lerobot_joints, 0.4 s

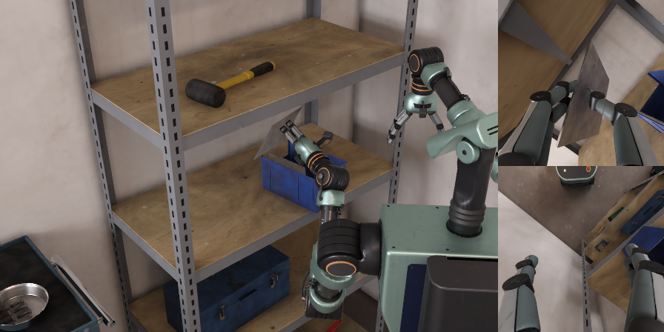R joints 106 -24 8 7 -112 -65, 624 19 272, 0 0 -100, 0 100 0, 126, tips 0 -75 146, 12 74 147, -12 74 147. L joints 22 5 121 -42 -52 62, 629 383 290, 82 54 17, 42 -38 -82, 0, tips 0 9 144, 12 -7 147, -12 -4 145. Torso joints 703. Camera -1004 289 1153, 85 11 -52, 11 -99 -3
{"right_j1.pos": 106.2, "right_j2.pos": -23.6, "right_j3.pos": 7.8, "right_j4.pos": 7.0, "right_j5.pos": -112.5, "right_j6.pos": -64.5, "right_grip.pos": 100, "right_thumb_x.pos": 0.0, "right_thumb_y.pos": -74.9, "right_thumb_z.pos": 145.6, "right_index_x.pos": 11.5, "right_index_y.pos": 73.6, "right_index_z.pos": 146.7, "right_middle_x.pos": -11.5, "right_middle_y.pos": 73.6, "right_middle_z.pos": 146.7, "left_j1.pos": 21.8, "left_j2.pos": 5.4, "left_j3.pos": 120.9, "left_j4.pos": -41.8, "left_j5.pos": -52.2, "left_j6.pos": 61.5, "left_grip.pos": 0, "left_thumb_x.pos": 0.0, "left_thumb_y.pos": 9.1, "left_thumb_z.pos": 143.8, "left_index_x.pos": 11.5, "left_index_y.pos": -7.3, "left_index_z.pos": 147.2, "left_middle_x.pos": -11.5, "left_middle_y.pos": -4.2, "left_middle_z.pos": 145.1, "t1.pos": 703.1}

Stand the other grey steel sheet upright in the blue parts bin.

{"right_j1.pos": 107.9, "right_j2.pos": -23.6, "right_j3.pos": 4.9, "right_j4.pos": 7.6, "right_j5.pos": -111.0, "right_j6.pos": -64.6, "right_grip.pos": 100, "right_thumb_x.pos": 0.0, "right_thumb_y.pos": -74.9, "right_thumb_z.pos": 145.6, "right_index_x.pos": 11.5, "right_index_y.pos": 73.6, "right_index_z.pos": 146.8, "right_middle_x.pos": -11.5, "right_middle_y.pos": 73.6, "right_middle_z.pos": 146.8, "left_j1.pos": 33.4, "left_j2.pos": -5.7, "left_j3.pos": 107.9, "left_j4.pos": -46.7, "left_j5.pos": -49.7, "left_j6.pos": 71.0, "left_grip.pos": 0, "left_thumb_x.pos": 0.0, "left_thumb_y.pos": -12.5, "left_thumb_z.pos": 132.8, "left_index_x.pos": 11.5, "left_index_y.pos": 19.6, "left_index_z.pos": 130.3, "left_middle_x.pos": -11.5, "left_middle_y.pos": 14.7, "left_middle_z.pos": 133.3, "t1.pos": 703.3}
